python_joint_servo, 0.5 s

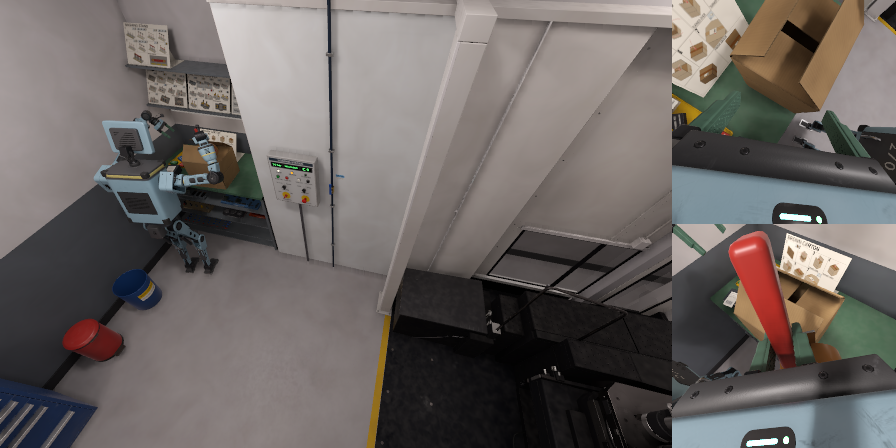R joints 141 88 -69 109 119 -91 -5, 324 -408 1413, 66 46 -60, 62 -78 9, 22. L joints 111 7 -50 63 93 -99 -16, 521 -22 1345, 10 -55 -83, -98 -21 3, 110. Torso joints 503. Base. Camera -1506 -1633 2589, 66 5 -75, 8 -100 0
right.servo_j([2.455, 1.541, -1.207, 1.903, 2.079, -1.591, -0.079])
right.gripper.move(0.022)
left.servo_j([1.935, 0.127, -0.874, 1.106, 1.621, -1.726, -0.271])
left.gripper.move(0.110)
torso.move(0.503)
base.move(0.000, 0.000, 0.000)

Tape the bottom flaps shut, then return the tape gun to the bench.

right.servo_j([2.361, 1.686, -1.243, 1.789, 2.106, -1.460, -0.017])
right.gripper.move(0.000)
left.servo_j([1.934, 0.047, -0.901, 1.055, 1.581, -1.687, -0.288])
